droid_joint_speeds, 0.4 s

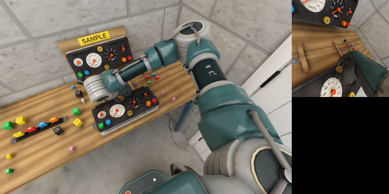R joints 90 27 -110 112 57 -100 138, 493 -77 66, -1 -1 -100, 64 -77 0, 22, tips 14 29 125, 24 65 126, 6 66 126, -10 43 56, -22 41 51. Torso joints 725. Base. Camera 119 -33 585, 51 -24 -82, -43 -90 0

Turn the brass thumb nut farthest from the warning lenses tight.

[0.27, 0.57, -0.38, 0.43, -0.71, 1.34, -1.61, 0.69, 0.001, -0.011, 0.000, 0.000, 0.007, 0.000, 0.000, 0.007, -0.001, 0.001, -0.004, 0.014, 0.000, -0.004, 0.012, -0.003, 0.000, 0.000, 0.000]
